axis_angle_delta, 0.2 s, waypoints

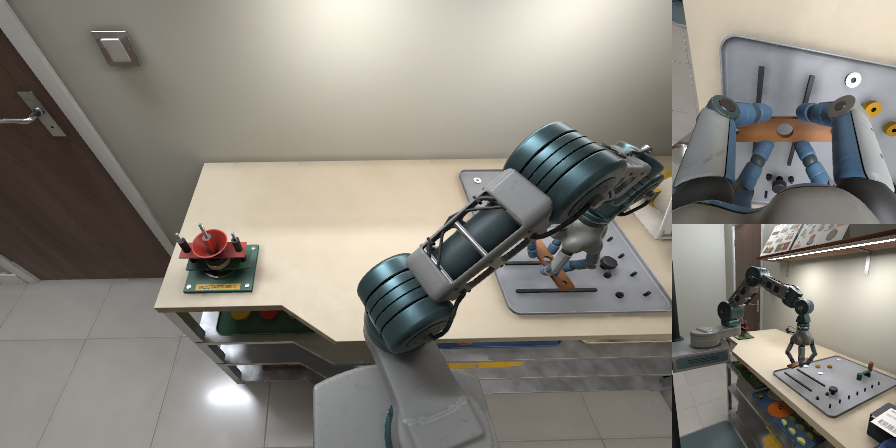R 400 -371 81, 0 0 -100, 80 -60 0, 47, tips 0 -33 156, 34 0 157, 0 33 156, -33 0 156. Base. Head -3 52. Camera 16 159 734, 62 -3 -78, -5 -100 0

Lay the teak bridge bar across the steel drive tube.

position: 0.4 5.3 1.6; rotation: 0.00 0.00 1.00 5.0; gripper: 3.2; thumb: 0.0 1.2 -0.5; index: -2.0 0.0 -0.8; middle: 0.0 -2.0 -0.8; ring: 2.0 0.0 -0.8
base: 0.0 0.0 0.0
head: 0.1 0.0
